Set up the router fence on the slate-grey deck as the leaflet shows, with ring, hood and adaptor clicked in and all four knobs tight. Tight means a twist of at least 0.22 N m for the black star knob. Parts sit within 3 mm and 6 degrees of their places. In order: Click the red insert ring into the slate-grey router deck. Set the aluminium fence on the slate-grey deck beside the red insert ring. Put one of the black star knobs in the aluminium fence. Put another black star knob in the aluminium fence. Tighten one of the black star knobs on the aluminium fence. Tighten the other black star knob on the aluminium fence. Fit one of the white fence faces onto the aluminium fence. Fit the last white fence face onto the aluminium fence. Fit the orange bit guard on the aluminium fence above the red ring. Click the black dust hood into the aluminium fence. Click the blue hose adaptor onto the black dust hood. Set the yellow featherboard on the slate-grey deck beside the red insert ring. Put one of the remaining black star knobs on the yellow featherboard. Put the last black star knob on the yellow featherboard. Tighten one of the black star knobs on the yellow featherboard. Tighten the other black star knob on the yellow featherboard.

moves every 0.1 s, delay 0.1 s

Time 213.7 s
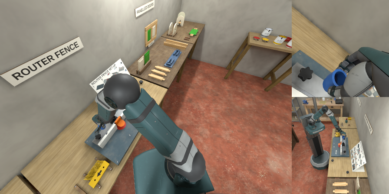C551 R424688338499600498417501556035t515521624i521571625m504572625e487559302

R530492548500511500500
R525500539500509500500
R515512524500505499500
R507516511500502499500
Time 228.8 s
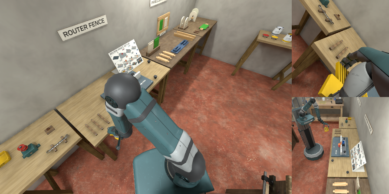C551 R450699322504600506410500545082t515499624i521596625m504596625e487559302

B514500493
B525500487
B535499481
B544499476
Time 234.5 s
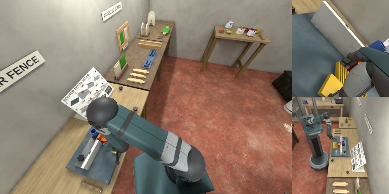C551 R442720304502600507404500528082t516499624i521596625m504596626e469579296

R501500501
hold
Rt500518501i499488501m500494500
Rt500499500i499500500m499500500
Rt500498500i500502500m500502500
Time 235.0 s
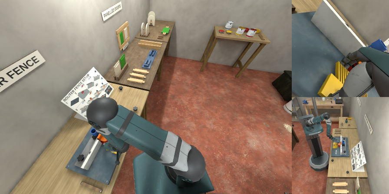C551 R443720304502600507404500528082t516499624i521596625m505597626e469579296

Rt500496500i500504500m500504500
Rt500494499i500504500m500507500
R500500500t500494500i500505500
Rm500502500
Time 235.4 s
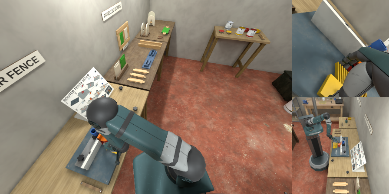C551 R443720304502600507404500528092t515494624i521600625m504601626e469579296

Rt500499500
hold
hold
R501487498
R501473496500499501500
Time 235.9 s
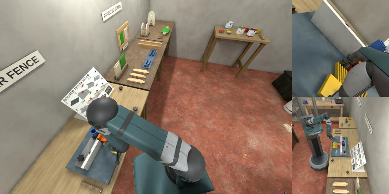C551 R442720304502600507404500528096t515490624i521604625m504603626e469579296

R502459499500500500500
R502453507500502500500
R500459526499507500500
R499472543499511500500
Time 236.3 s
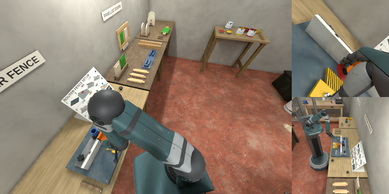C551 R443705304501600507404499529096t515490624i521604625m504603626e477565294

R497483553499513500500
R497490557499514500500
R498494558499514500500
R499496559499513500500
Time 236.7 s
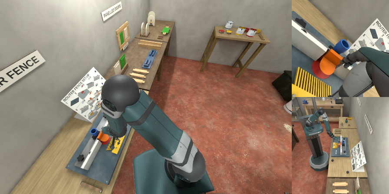C551 R441696323502600505411499545096t515490624i521604625m504603626e487558300

R499498560500512501500
R499499560500511501500
R499500559500511500500
R499500559499510501500
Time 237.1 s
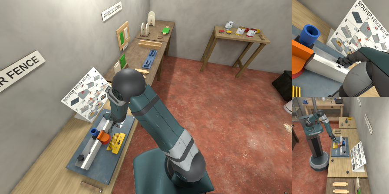C551 R440695347502600503420500560096t515490624i521604625m504603626e490561310

R499501558500510501500
R499502558500509501500
R499503558500509501500
R499506558500508501500
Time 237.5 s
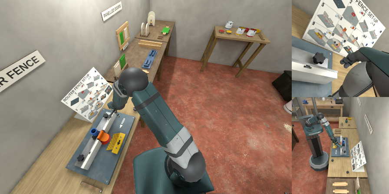C551 R439696371502600501430500571096t515490624i521604625m504603626e492568319

R498510557500508501500
R498514556500507501500
R499519553500506501500
R499524549500506501500
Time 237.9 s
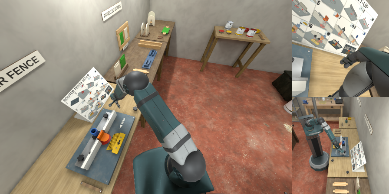C551 R437700395501600500438501579096t515490624i521604625m504603626e493580329

R499523539500505501500
R500517528500503501500
R500509514
hold
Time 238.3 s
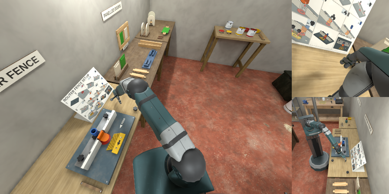C551 R437708411500600499444501583096t515490624i521604625m504603626e493596336

R500500501
hold
R500500500500500500500
hold
Ri499500500m500494500
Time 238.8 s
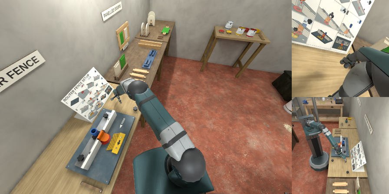C551 R436709413500600499444501583096t515490624i521604625m504603626e493598337

Rt500499500i498501500m500470494
Rt500498499i496502499m501448473
Rt500498499i495502499m501452456
Ri498502499m499472458
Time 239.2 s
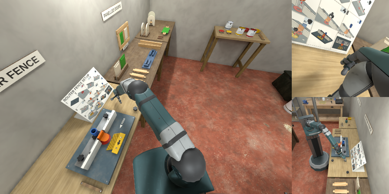C551 R436709413500600499444501583079t515488623i520602625m508561610e493598337

Rm499489478
Ri498502499m501498491
Rm501499495
Rt500499500
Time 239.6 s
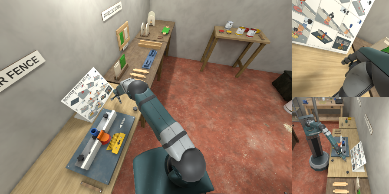C551 R436709413500600499444501583072t515488623i516606624m505544578e493598337

B502500500
B511500499
B526500497
B541500496
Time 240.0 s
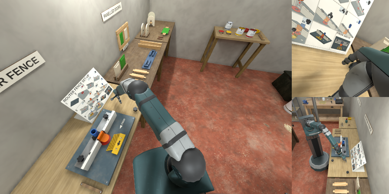C551 R436708413500600500444500583072t515487623i515606624m506543574e493598337

B552500494
B559500493
B562500493
B560500494
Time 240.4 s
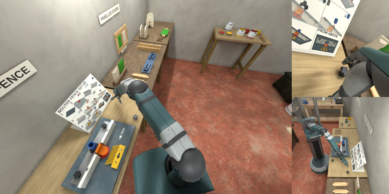C551 R436709413500600499444500583072t515488623i515606624m506543574e494598334

B553500494
B542500494
R501499498 B528500496
B513500498
